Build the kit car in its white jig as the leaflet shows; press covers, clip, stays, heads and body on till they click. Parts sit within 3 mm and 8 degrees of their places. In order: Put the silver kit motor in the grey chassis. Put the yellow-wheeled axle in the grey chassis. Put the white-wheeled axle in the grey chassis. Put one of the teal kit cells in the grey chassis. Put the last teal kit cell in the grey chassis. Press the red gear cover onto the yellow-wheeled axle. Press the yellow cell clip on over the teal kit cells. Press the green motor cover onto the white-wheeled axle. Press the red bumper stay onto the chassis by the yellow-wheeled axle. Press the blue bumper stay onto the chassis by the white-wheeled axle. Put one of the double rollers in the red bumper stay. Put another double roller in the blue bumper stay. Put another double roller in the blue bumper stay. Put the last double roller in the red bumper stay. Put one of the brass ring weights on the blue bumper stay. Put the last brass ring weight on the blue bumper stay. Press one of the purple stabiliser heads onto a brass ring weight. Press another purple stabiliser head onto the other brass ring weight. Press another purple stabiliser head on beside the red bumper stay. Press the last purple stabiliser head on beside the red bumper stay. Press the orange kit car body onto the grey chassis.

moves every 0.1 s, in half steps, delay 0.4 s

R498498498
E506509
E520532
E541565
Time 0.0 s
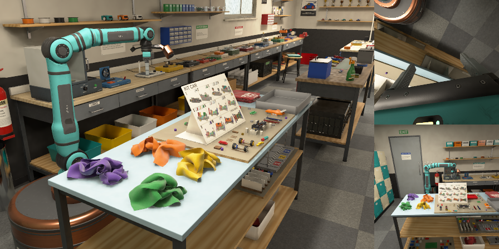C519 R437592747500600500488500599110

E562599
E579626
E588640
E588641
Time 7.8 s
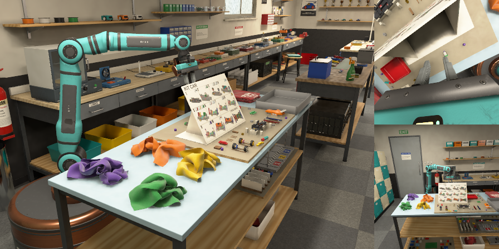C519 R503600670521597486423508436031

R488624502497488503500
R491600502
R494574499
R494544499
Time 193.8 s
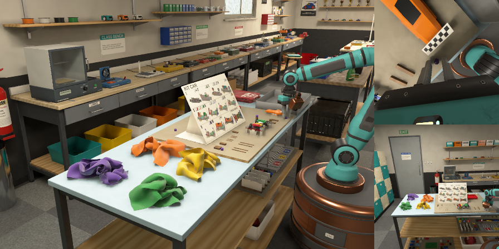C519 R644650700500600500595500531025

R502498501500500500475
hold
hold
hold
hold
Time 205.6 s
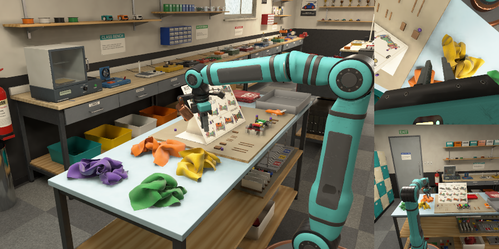C519 R516619566515599509524505403025

B510525491
B508521493
B507516494
B505511496
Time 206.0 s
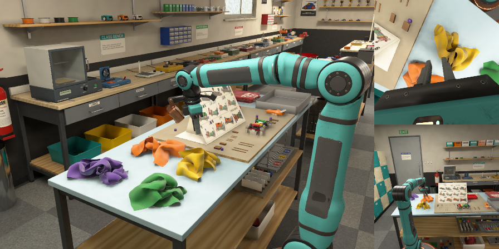C519 R507619559515599508520505402025

B503507497
hold
hold
hold
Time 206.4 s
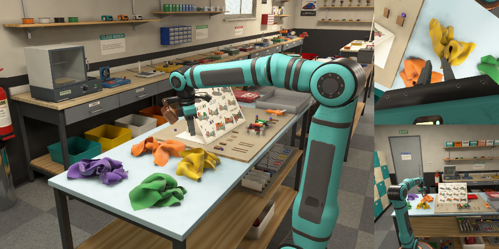C519 R502619555515599508518505402025

R499490504502506500500
R496482513504516499500
R487480538511540498500
R478484563516566498500
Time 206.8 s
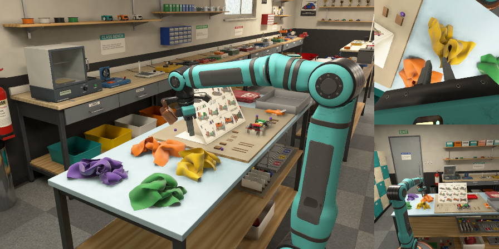C519 R502619555515599508518505402025

R469494585522584498500
R463504598526594498500
R458510606530598499500
R451512609532600498500
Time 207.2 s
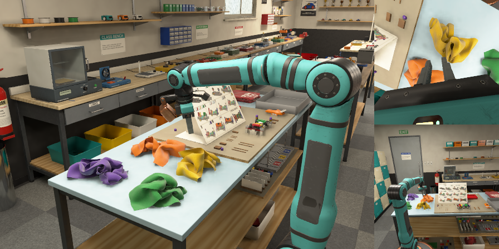C519 R501617558517598509506508400025

R444514613534598499500
R438516617535596501500
R434518620537592502500
R436520622537590502500
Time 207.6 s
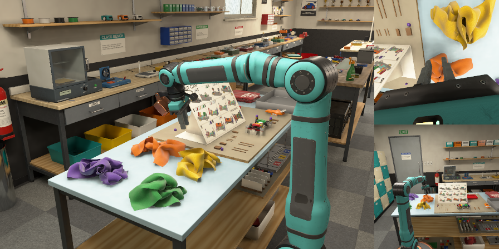C519 R494617574523597512457521412025

R443524624539588504500
R452526626541588504500
R464532629545590506500
R479536630546592505500
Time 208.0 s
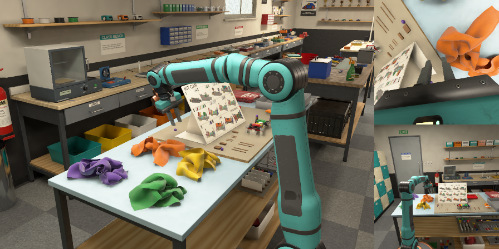C519 R485620592530594515420534450025

R495540630548592507500
R508542628549592509500
R522546627552590510500
R529548622554588510500
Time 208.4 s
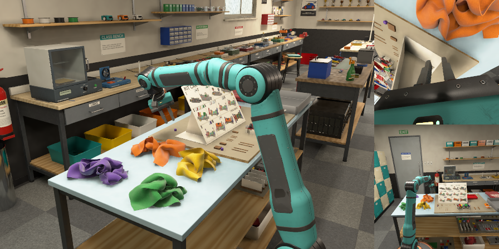C519 R477625612537591519407537502025

R534550612552582509500
R534546601547572508500
R529540576538556507500
R522530553526538506500
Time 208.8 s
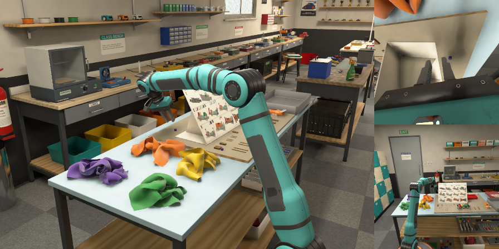C519 R478632633543587522420525555025

R514518529517522504500
R508510514
hold
hold
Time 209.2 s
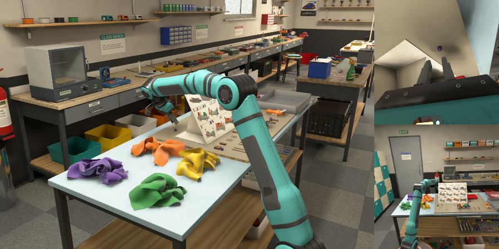C519 R483640648548584525447505585025

R501498498
hold
hold
hold
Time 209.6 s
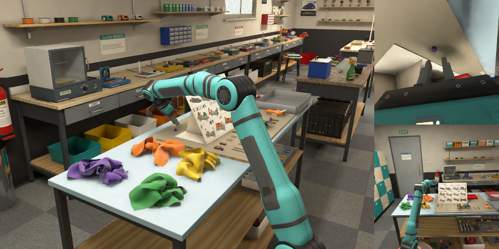C519 R484642651549583526453500588025

hold
R500496496
hold
hold
R499496497
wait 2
R499510497500502500500
R499524497
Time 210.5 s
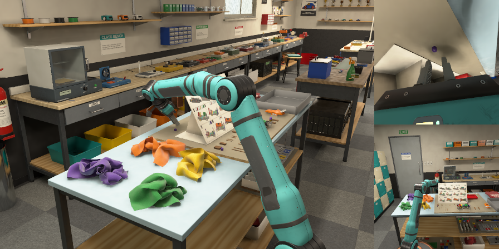C519 R484642651549583526453500588025

R499534497
R501534498
R501524498
R502516496
hold
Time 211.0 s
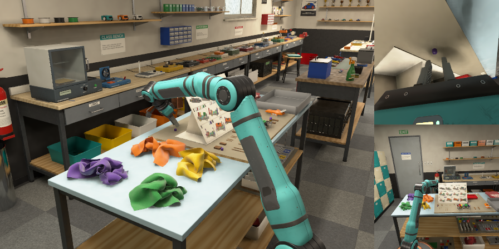C519 R484644651549583526453500588025

hold
hold
hold
R501498498502500501475
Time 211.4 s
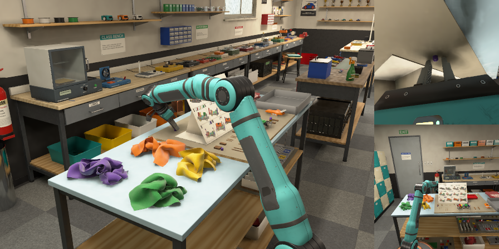C519 R484649651549583526453500588025

hold
hold
hold
hold
hold
